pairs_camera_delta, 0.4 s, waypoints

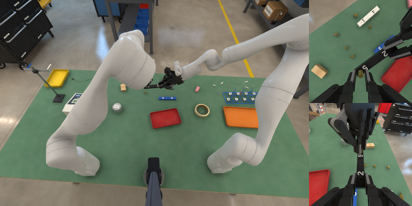R 47 -116 881, -76 30 57, 0 -89 46, 19. L -57 -120 873, 12 46 88, 78 51 -37, 21. Camera 814, 0 -56 -83

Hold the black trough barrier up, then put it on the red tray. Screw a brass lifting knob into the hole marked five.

R: position x=+0 y=+0 z=+0 grip=-19 | L: position x=+0 y=+0 z=+1 rotation rx=-2.9 ry=-10.5 rz=-20.6
